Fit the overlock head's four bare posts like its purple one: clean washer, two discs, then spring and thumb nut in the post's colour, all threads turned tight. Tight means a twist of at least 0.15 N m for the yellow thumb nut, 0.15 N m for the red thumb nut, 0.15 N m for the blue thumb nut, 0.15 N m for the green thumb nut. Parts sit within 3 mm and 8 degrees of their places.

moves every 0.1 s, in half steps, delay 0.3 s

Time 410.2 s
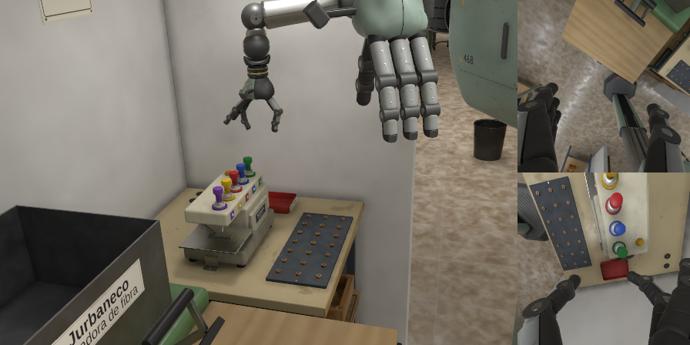C522 R496618631498600501410498544069t500456645i523602629m500542646r477602629e568534630 L537547406501600500484500599126t500576645i523426647m500426647r477426647e608471380

done
